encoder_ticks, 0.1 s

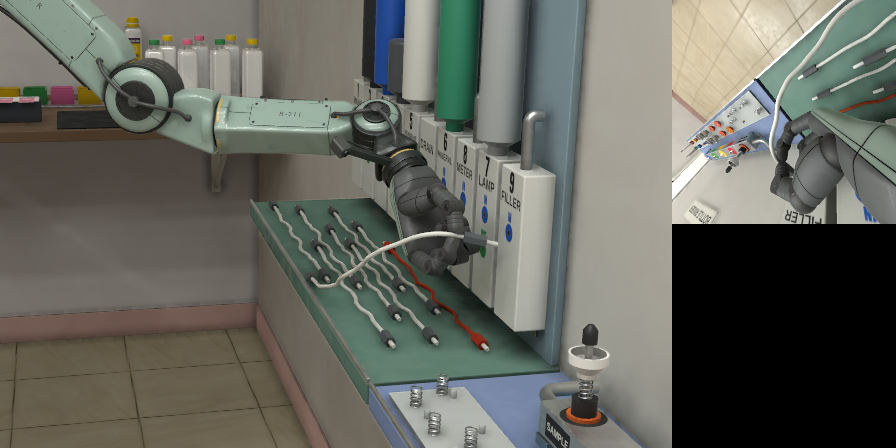R joints 23 40 51 -52 -59 -112, 704 -481 160, 25 -96 10, 3 -9 -100, 0, tips 24 41 129, 30 59 130, 8 54 76, -13 52 67. Torso joints 690. Camera 163 -1747 552, 27 93 -26, 96 -28 2
2307,2501,2623,1455,1378,773,0,24,41,129,30,59,130,8,54,76,-13,52,67,690

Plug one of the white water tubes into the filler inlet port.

2307,2500,2625,1457,1377,772,0,24,49,125,27,52,126,8,54,76,-13,52,67,690
